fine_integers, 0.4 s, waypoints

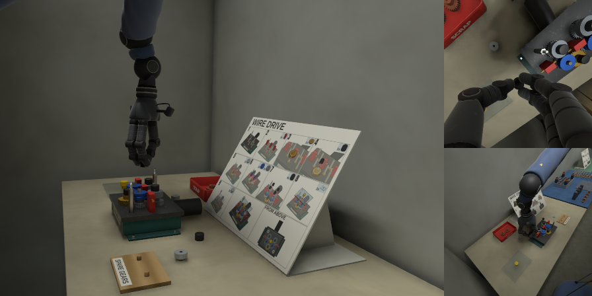R 607 20 135, -5 -5 -100, -72 -69 7, 5, tips 0 -17 176, 15 11 177, -15 11 177. Camera 341 -1028 323, 44 89 -14, 90 -44 3
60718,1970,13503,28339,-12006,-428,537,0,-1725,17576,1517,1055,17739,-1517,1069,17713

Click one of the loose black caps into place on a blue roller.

56793,-6142,15621,28247,-12155,-483,0,0,231,16694,1517,-375,17103,-1517,-355,17083
